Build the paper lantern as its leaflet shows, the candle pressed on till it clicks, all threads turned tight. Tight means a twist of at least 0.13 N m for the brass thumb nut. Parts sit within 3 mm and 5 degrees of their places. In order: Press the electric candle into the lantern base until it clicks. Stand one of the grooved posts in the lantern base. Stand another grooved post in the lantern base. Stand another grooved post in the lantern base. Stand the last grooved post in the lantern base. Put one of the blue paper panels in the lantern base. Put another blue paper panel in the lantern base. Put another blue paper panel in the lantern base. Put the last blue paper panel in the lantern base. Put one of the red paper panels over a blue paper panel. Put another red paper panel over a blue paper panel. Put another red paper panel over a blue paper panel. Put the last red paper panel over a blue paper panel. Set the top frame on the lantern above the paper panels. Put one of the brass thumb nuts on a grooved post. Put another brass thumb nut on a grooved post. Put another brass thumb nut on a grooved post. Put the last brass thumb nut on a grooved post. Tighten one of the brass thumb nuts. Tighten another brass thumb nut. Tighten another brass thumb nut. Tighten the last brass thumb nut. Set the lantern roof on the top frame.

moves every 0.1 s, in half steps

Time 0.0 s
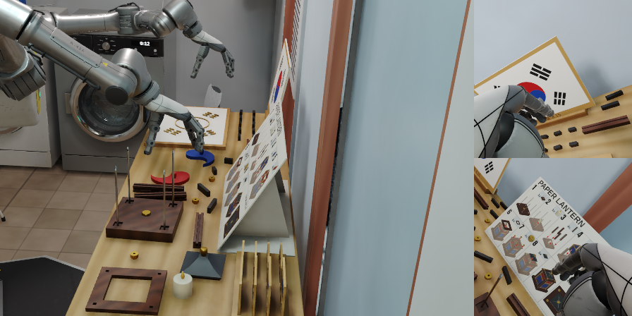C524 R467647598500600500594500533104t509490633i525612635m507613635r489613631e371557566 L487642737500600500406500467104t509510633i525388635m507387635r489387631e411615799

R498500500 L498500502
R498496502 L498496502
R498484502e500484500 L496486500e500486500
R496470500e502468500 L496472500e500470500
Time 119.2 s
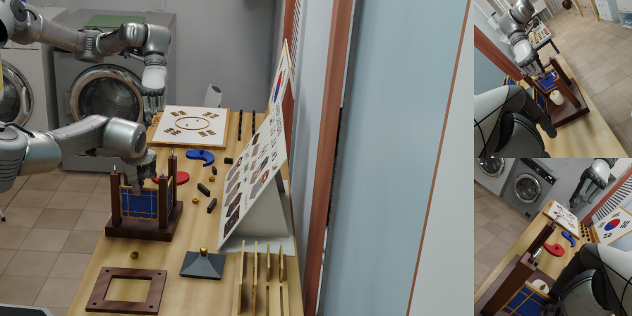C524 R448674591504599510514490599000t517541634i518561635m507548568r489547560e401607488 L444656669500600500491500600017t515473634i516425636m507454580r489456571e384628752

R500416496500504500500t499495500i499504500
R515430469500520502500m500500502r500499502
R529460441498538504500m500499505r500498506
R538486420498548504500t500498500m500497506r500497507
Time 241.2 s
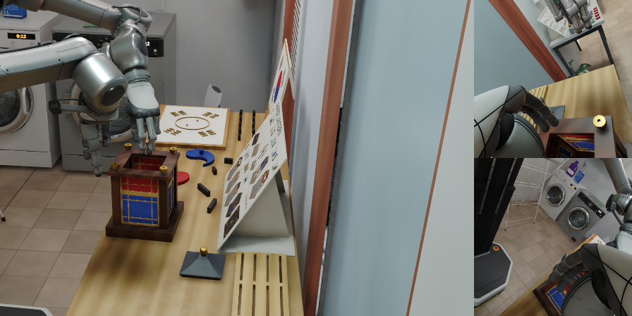C524 R432634543501600500470501595065t512512634i525597636m506589635r489543571e374572468 L447648604500600499453500588062t512488634i526410636m507408635r489456571e425600715

R464514588500444502500t502510500i500490500m500489500 L502502542500444500500t502490500i500511500m500511500
R490518587500442502500t501509500i500490500m500489500 L500502540500444500500t501491500i500511500m500511500
R526520583500442502500t501508500i500489500m500490500 L492502540502444498500t501491500i500511500m500511500
R554524577500444500500t501508500i500489500m500495500 L480502543502444498500t501492500i500506500m500505500
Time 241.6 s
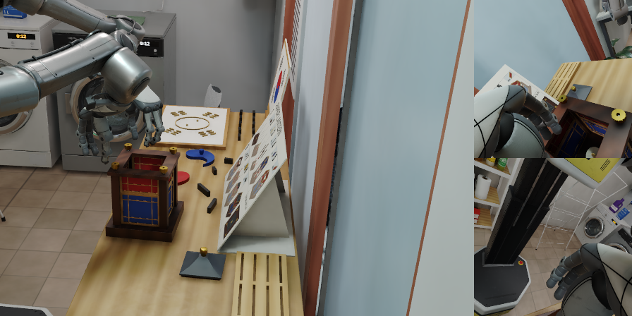C524 R431638564500600500428500569037t514525634i525582636m506574635r489543571e393581481 L447648615500600499417501556034t514475634i526426636m507424635r489456571e419610718

R570526571500448500500t500502500i500489500m500497500 L458504546502448500500t500497500i500504500m500505500e474536499
R577526566500450500500t500502500i500495500 L442506545502452500500t500497500m500504500e474538497
R581526564500452498500t500502500i500495500 L452516532502468500500t500498499i499503499m500503499
R583526562498452498500t500507499i500497499m500496499r500500499 L469526516502486500500t501490497i499506498m500505498r500500498
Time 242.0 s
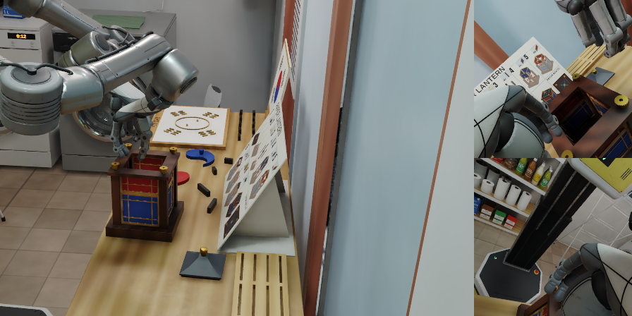C524 R448644579499600501407499537029t515528634i525573636m506572635r489543571e415587506 L437651623500600499405501530026t515471634i525429635m507428635r489456571e413618718

R583528560498452498500t500499500i500499500m501500500r500500501e574484631 L486520505t500501500i500501500m500501500r500501500
R577530556498456496500t499500500i500499500m500499500e562470625 Lt500497500i500501500m500502500r500500499
R554530539498470496500t500507498i500495499m500497499r500500499e541476596 L496502500t500493498i500503499m500504499r500499497
R529530521500484496500t500500501i500499500m500501500r500500499e519484553 Lt500502501i500498501m500499501r500500501
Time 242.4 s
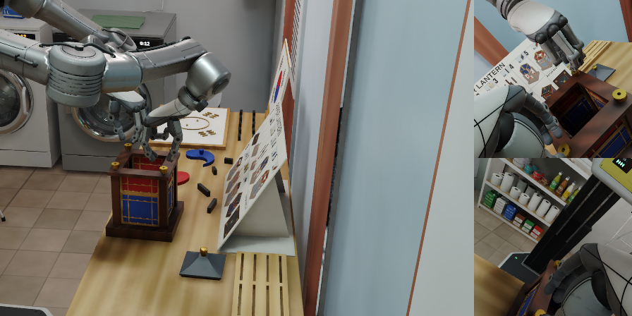C524 R462650590498600500401498510020t516533633i525569635m507569635r489543571e427584532 L436652623500600499404501529015t516464632i525433634m507432634r489456569e411620718

R512520505t500499500r500501500e509490524
Rt499496501r500500501 Li500496501
hold
hold
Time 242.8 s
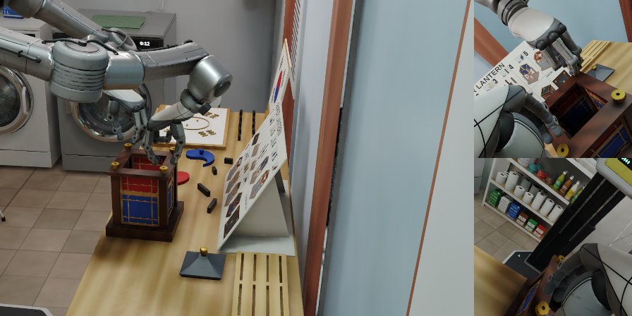C524 R464652590500600500400500509026t515529634i525571635m507572635r489543572e428582535 L436652623500600500404500529026t515471634i525429635m507429636r489457571e411620718

hold
hold
R498502498
hold
R498500498
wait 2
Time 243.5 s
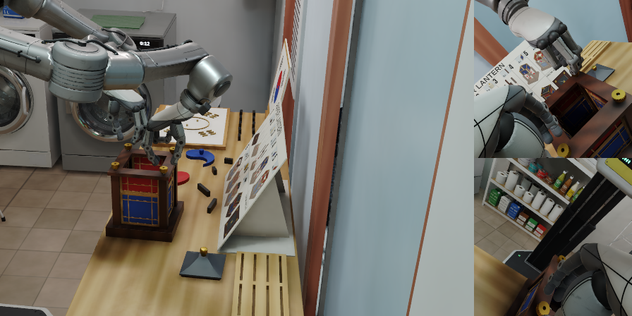C524 R464652590500600500400500509026t515529634i525571635m507572635r489543572e428582534 L436652623500600500404500529026t515471634i525429635m507429636r489457571e411620718

hold
R496510502 L498510500500498500500
R496520502 L496520498
R496524502 L496522498
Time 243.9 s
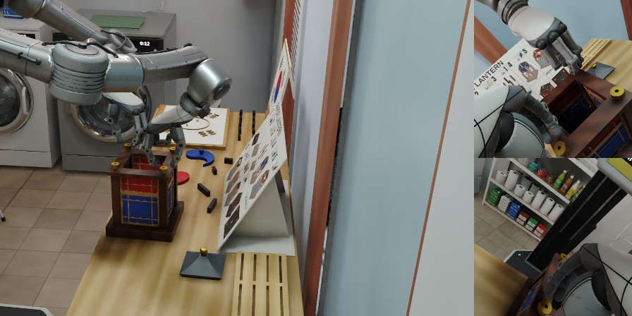C524 R463654590500600500400500509026t515529634i525571635m507572635r489543572e428584535 L436655623500600500404500528026t515471634i525429635m507429636r489457571e410621718

R496522500 L498520500
R498514500500498500500 L498512500
L498506500
hold
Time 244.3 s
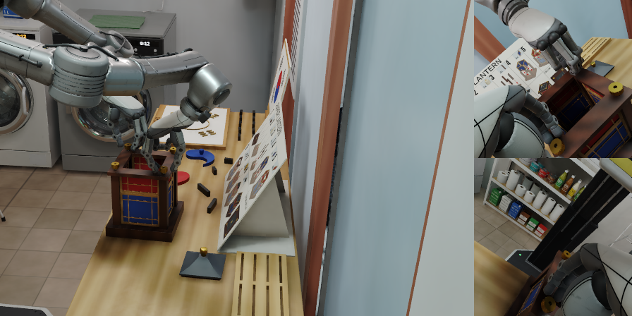C524 R463657590500600500400500508026t515529634i525571635m507572635r489543572e428585536 L436657623500600500404500528026t515471634i525429635m507429636r489457571e409622718

hold
R496500498500502500500t500502500i500499500m500499500 L498500498502502500500t500497500i500502500m500502500
R496500498500506500500t501505500i500495500m500495500 L498500498502506500500t501494500i500505500m500506500
R498502500500510500500t501505500 L498500500500510500500
